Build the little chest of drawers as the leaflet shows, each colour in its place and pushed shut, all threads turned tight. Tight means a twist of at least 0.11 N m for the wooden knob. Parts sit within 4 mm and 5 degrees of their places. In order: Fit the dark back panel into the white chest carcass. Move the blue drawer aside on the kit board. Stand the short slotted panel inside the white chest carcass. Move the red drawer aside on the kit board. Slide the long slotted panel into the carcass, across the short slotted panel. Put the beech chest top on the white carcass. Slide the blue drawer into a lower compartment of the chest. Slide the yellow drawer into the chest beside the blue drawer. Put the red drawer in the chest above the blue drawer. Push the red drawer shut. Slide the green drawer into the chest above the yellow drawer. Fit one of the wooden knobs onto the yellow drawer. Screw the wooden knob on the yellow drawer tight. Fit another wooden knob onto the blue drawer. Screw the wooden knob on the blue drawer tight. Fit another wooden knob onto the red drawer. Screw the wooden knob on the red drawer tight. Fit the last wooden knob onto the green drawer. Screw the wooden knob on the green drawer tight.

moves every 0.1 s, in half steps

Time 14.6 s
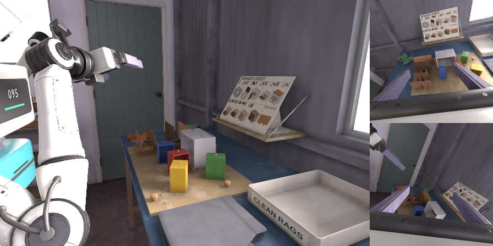C513 R449498417520507598595472483128e453555312 L412502490577550539542507409128e304514489

hold
B500500503
B500500510
B500500519
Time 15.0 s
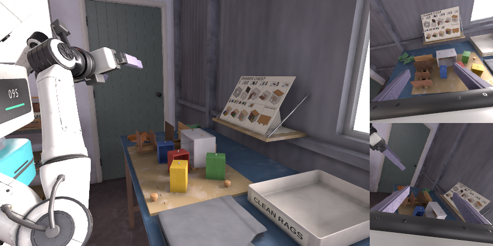C513 R449498418518507598595472484128e453555313 L410502491577550540543507410128e303514489

B500500529
R499500502 L499500502 B500500539
L497500500 B500500547
B500500555
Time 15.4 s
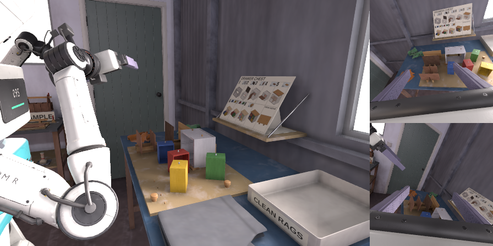C513 R441498430505507600596472497128e459555325 L393502497571550550555506416128e289514482

B500500561
R499500502 L499500502 B500500567
B500500572
B500500575
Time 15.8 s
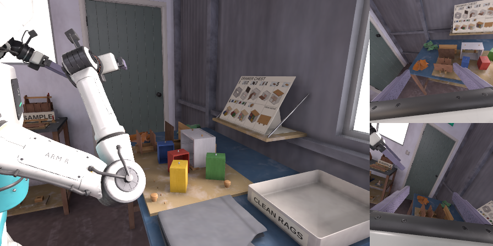C513 R426498447484507598594472518128e466555347 L364502501559550564571506430128e267514465

B500500577
B500500579
B500500579
B500500577
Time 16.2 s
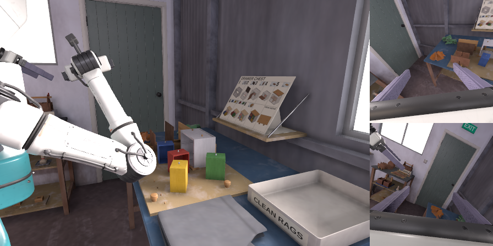C513 R407498459463507593588472537128e468555373 L336502500544550575584506446128e247514440

B500500574
B500500570
B500500565
B500500559
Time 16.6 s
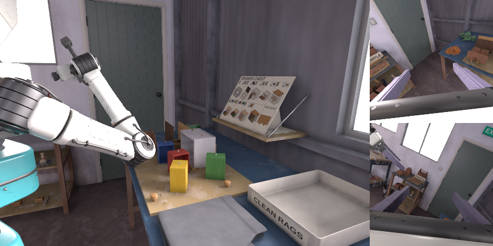C513 R384498468442507581577472558128e464555397 L305502490525550583595506468128e233514414

B500500553
B500500545
B500500536
R503500500 L502500501 B500500527
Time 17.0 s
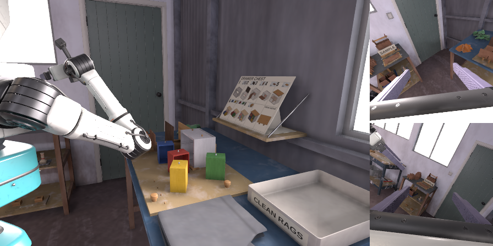C513 R371498471432507573569472567128e458555412 L289502483514550586598506481128e228514396

B500500518
R503500500 L504500501
B505500501
B516500499
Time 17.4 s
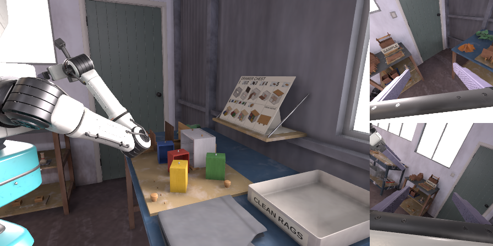C513 R369498472430507571567472568128e458555415 L288502482512549586598506483128e227513393

B529500500
B540500500
B549500500
B556500500
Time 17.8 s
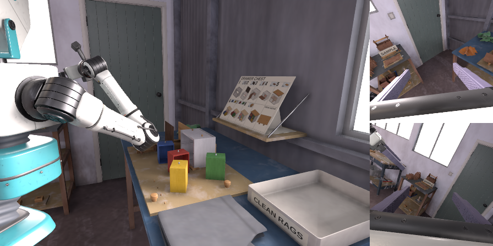C513 R375498490430507571567472568128e463555431 L294502500512550586598507483128e233513409

B561500500
B562500500
B560500500
L498500499 B556500500
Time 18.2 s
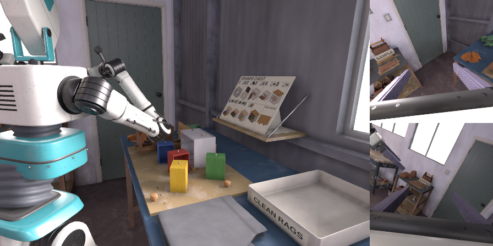C513 R384498516430507571567472568128e471555457 L303503526512550586598507483128e241513435

B549500500
B540500500
B528500500
B516500500
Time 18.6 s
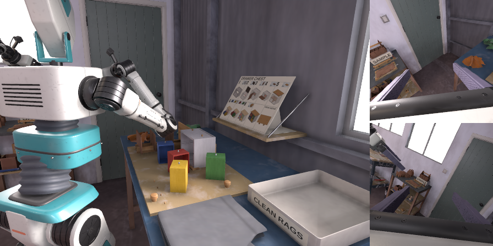C513 R389498532430507571567472569128e477555474 L308503542511550586598507483128e247513452

hold
B500500495
B499500487
B500500478
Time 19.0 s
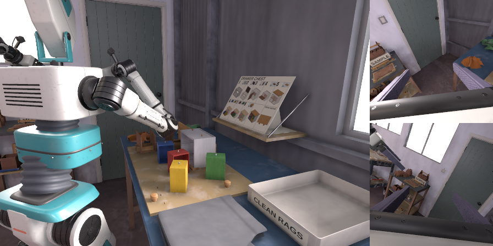C513 R392498531432507573569472567128e479555474 L310502544514550586598506480128e248514455

L503500502 B500500471
B500500464
R501500498 B500500457
B501500450
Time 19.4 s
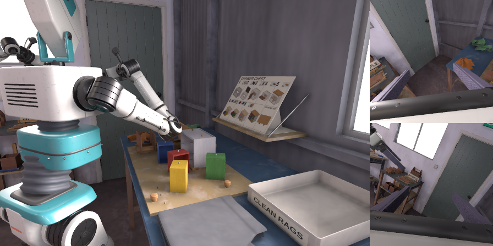C513 R404498529441507581577472558128e483555462 L325502551524550583595506469128e252513470

L502500501 B501500445
R502500501 B500500439
B500500434
B500500430
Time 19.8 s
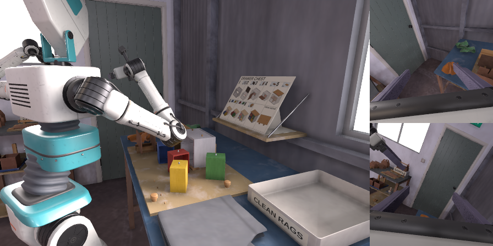C513 R423498522458507591586472542128e488555442 L350502559540550577587506451128e262513493

B500500427
B500500423
L501500498 B500500421
B500500420
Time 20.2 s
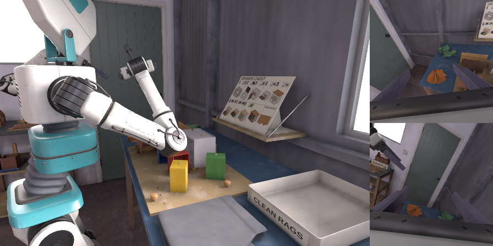C513 R442498510478507597593472523128e488555416 L378502562555550567575506434128e280513518

B500500419
B500500419
B500500420
B500500421
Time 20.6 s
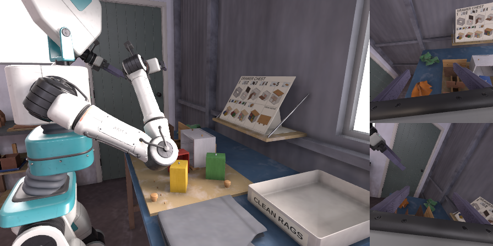C513 R462498489506507600596472496128e481555389 L415503557571550549554506416128e306513540

B500500423
B500500426
B500500430
B500500435
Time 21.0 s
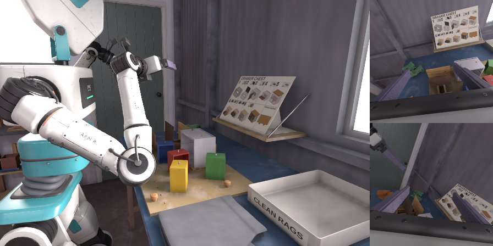C513 R474498469528507596593472475128e469555367 L443503545581550532533507406128e333513554

B500500440
B500500445
L499500502 B500500451
B500500458
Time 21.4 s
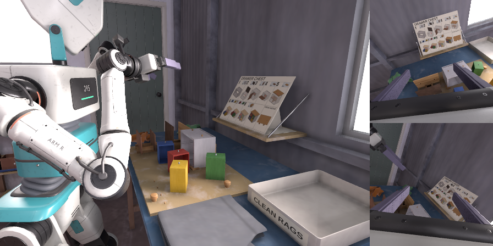C513 R479498453543507590587472460128e457555352 L461503533585550519518507402128e355513559

B500500465
R499500502 B500500471
B500500479
L499500502 B500500487
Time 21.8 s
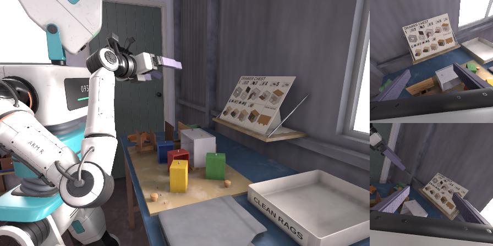C513 R481498445550507586584472453128e450555345 L469503526586550512510507401128e367513561

hold
L497500500
hold
L500500500
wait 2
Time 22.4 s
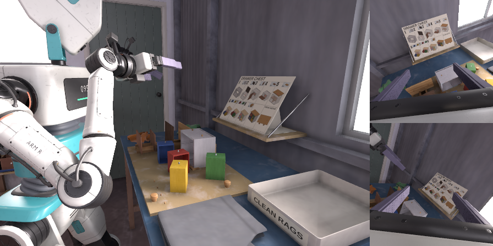C513 R481498444551507586584472453128e449555344 L469503526586550511509507401128e368514561

L510492490494504498460
L523482477485510493460
L541468461473518489460
L556450445458524485500
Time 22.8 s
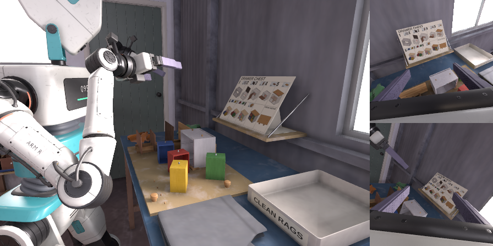C513 R481498444551507586584472453128e449555344 L475499521589546499502495400118e371514562

L566434432446528481460
L566420432438528479460
L560410443432526480464
L553406458429524480500
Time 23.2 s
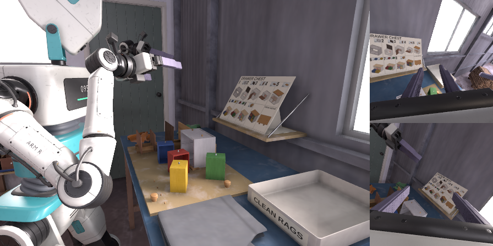C513 R481498444551507586584472453128e449555344 L489482507590524464478453415041e381514564

L546404477428520482500
L541402496426514485500
L537406514426512488500
L535412530425510489500
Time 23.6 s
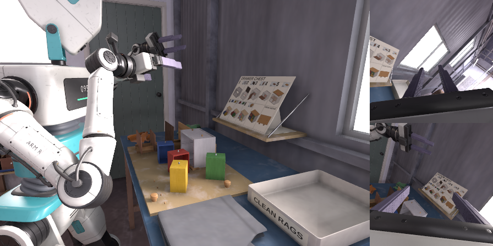C513 R481498444551507586584472453128e449555344 L497463505586493449464422449042e386514565

L535416550423508491500
L533426564424506494500
L532440576428502497500
L530452582433500498500
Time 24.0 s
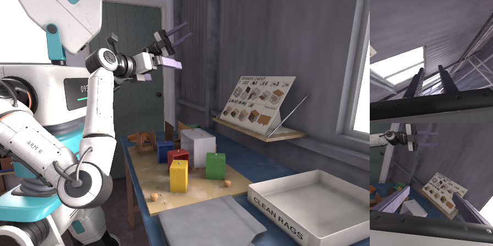C513 R481498444551507586584472453128e449555344 L506445519582458461457410508042e391513565

L530464592431500497500
L533476604427500499500
Re500500500 L534492616423496501500e508486499
L533508623423494501500
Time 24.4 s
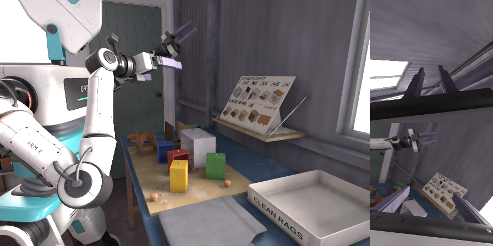C513 R481498444551507586584472453128e449555344 L513439542581442490456428554042e393512565

L531526623425494502500
L529540625425492505500
L526560619425490505500
L522576614425488505500
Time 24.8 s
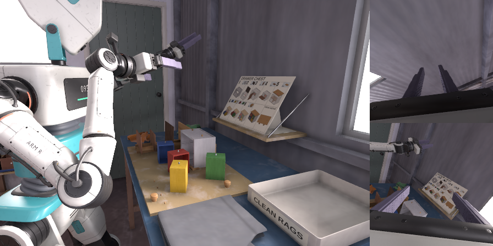C513 R481498444551507586584472453128e449555344 L519448569581449527453469583042e396512565

L517592608425488508500
L512604598425486508500
L506618583426484510500
L502628572427484512500
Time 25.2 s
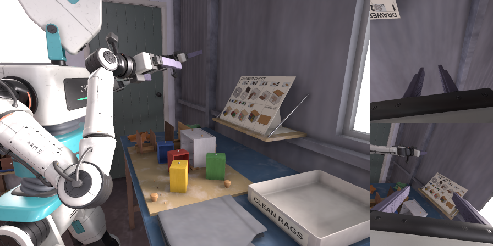C513 R481498444551507586584472453128e449555344 L522470591579477557445515582042e399512565

L494636556427482512500
L486642540429480513500
L477644520431480517500
L469644504432478518500
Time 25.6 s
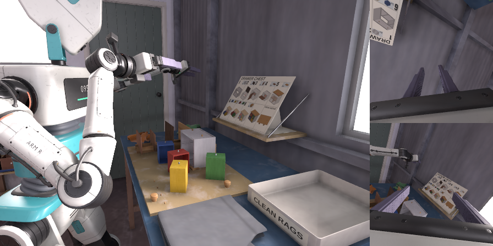C513 R481498444551507586584472453128e449555344 L519502600570520569432548556042e401513565

L461642488433476521500
L455638473434476522500
L446630455436476523500
L437622441436476526500
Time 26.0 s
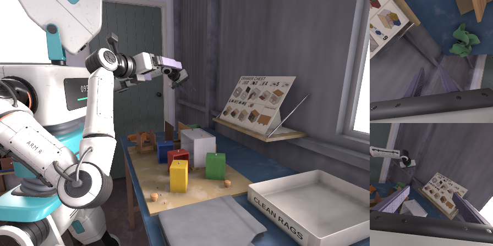C513 R481498444551507586584472453128e449555344 L510529596554557562419555520042e403514565

L430610427438478530500
L424596415440478534500
L419578406443480537500
L415560401448482538500
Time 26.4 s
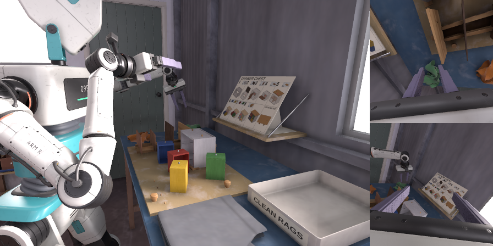C513 R481498444551507586584472453128e449555344 L492554576524592530407531480042e405514565

L421548410454484535500
L432544421461488530500
L450542443471492523500
L470542467483496515500
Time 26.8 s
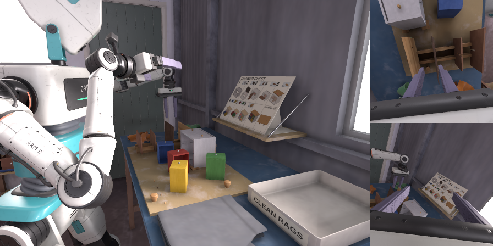C513 R481498444551507586584472453128e449555344 L477564559501600503406502466042e404514565

L485536483492498507500
L495524493496498502500
L500512500
hold
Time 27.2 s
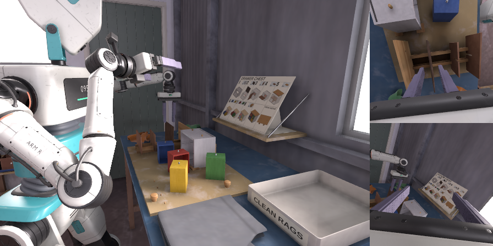C513 R481498444551507586584472453128e449555344 L475569556498600499407497464042e403514565

hold
L500510500
L500520500
L499522502
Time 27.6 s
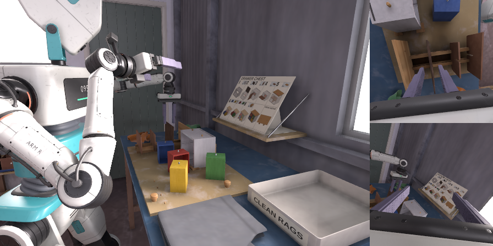C513 R481498444551507586584472453128e449555344 L475572556497600499407497464042e403514565

L502518501501502498460
L500512500500502500460
L500506500500500500460
L500502500500500500461
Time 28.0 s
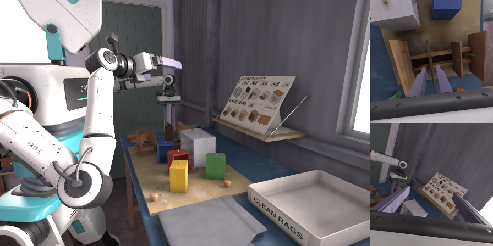C513 R481498444551507586584472453128e449555344 L476575557498600499406498465016e403514565

hold
L500500500
hold
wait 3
L500492500
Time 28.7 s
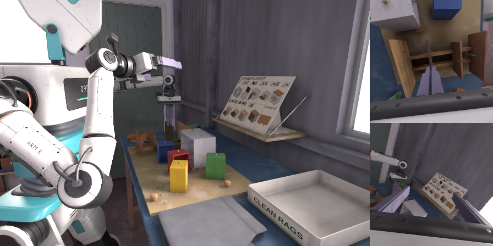C513 R481498444551507586584472453128e449555344 L475575557498600499406497465003e403514565

L500482500
L500466500
L501450498
L508430493
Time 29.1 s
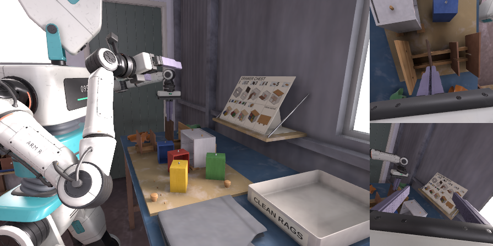C513 R481498444551507586584472453128e449555344 L476567557498600499406498465003e404514565

L510422490
L510440490
L508462493e522500497
Re497500500 L508472493e517494495
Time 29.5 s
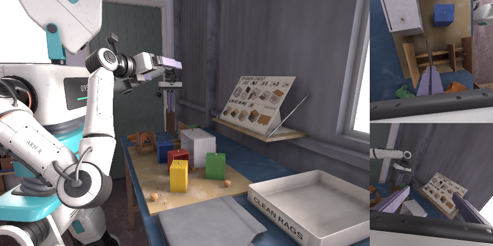C513 R481498444551507586584472453128e449555344 L478553555498600499406498465003e410515564

Re500502503 L509474492e514490495
Re503500502 L509474492e512484497
Re503496500 L508474493e507478498
L508472493501500498500e505476497
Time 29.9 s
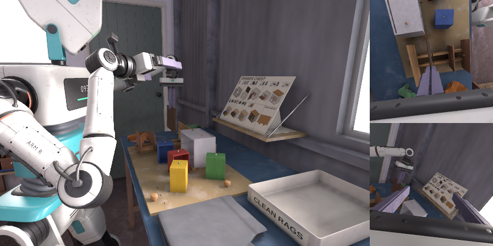C513 R481498444551507586584472453128e450555344 L480548553498600499406498465003e413512563

L509470492e507474495
L523458480e521462489
L542438462e543442478
L562444444501500498500e559438467
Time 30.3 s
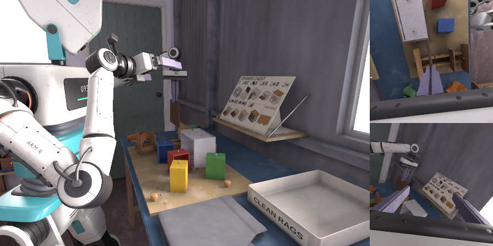C513 R481498445551507586584472453128e449555344 L485539548498600499406498465003e419503560

L576466430
L585488421
L591498416500500497500
L592500415
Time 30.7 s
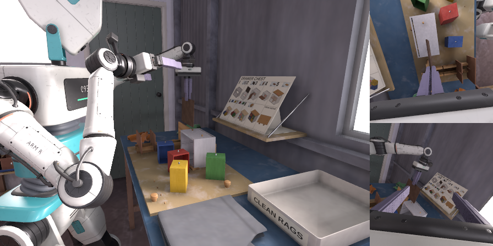C513 R481498444551507586584472453128e450555344 L506535529498600500406498465003e436493549

L591500416
L582504425501500496500e568480426
L572510434e556488432
L551516454e541502451
